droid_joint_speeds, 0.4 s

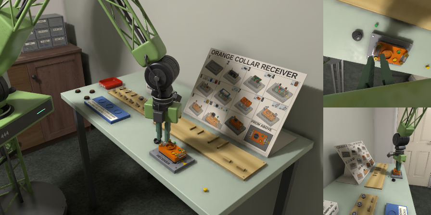R joints -1 38 110 0 32 93, 806 17 878, 0 0 -100, 100 -4 0, 16. Torso joints 589. Camera 1069 -729 1410, -30 84 -46, 94 33 -1

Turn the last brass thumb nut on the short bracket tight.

[0.03, 0.02, 0.05, 0.00, -0.06, -1.24, 0.84, 0.000]
